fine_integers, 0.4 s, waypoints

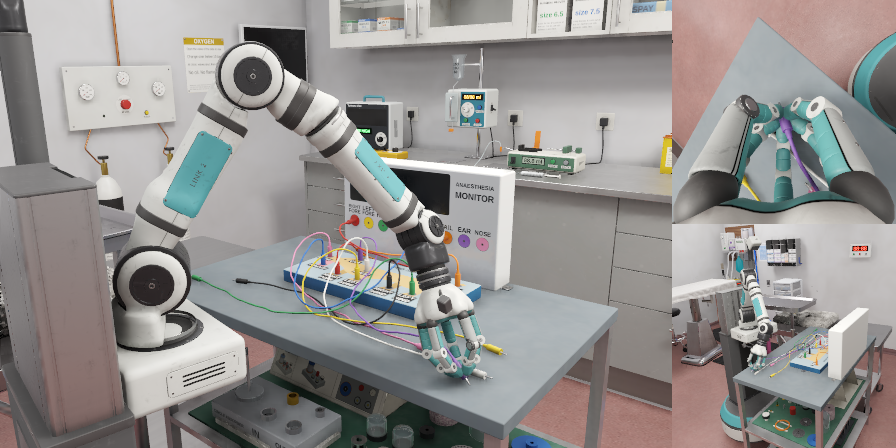R 477 -301 24, -5 -46 -89, 9 88 -46, 9, tips 0 -13 143, 11 -4 143, 9 10 143, -8 9 143, -10 -4 143. Base. Camera -259 -909 537, 59 77 -26, 79 -61 -2
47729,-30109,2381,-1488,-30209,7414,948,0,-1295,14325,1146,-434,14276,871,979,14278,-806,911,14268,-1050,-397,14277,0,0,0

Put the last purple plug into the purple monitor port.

52377,-24584,9841,2852,-32463,8266,0,0,-348,13770,-393,94,13212,-241,-337,13261,199,-289,13269,504,131,13203,20,4,1
